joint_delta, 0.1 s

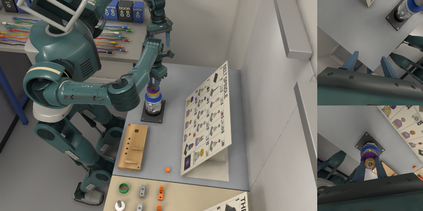R joints 108 16 -100 103 -74 82 29, 387 -5 174, -1 -1 -100, 82 -57 0, 29. L joints 107 74 -98 124 -79 80 -10, 386 258 181, 13 -22 -97, -87 -50 0, 66. Torso joints 373. Base. Camera 517 -911 1103, -8 65 -76, 99 13 1

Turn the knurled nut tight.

R528493473497522477752490 L501500501499502502500500 T498 B500500500
